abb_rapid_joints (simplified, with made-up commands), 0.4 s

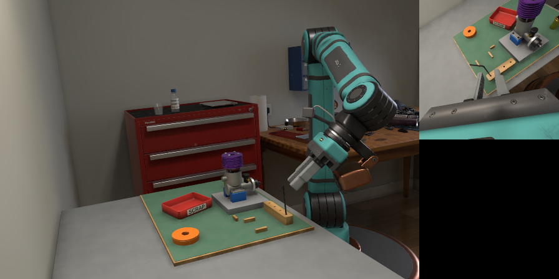R joints -66 -7 118 -48 74 -76, 412 403 105, 66 -25 -71, -37 -93 -1, 24. Camera 803 1072 372, -28 -94 -20, -95 30 -8
MoveAbsJ [-66.1,-7.0,117.7,-47.6,73.6,-76.1], v10, fine, tool0;
g_MoveTo 24.1;

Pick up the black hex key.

MoveAbsJ [-55.0,-1.9,103.7,-18.0,87.7,-59.5], v300, fine, tool0;
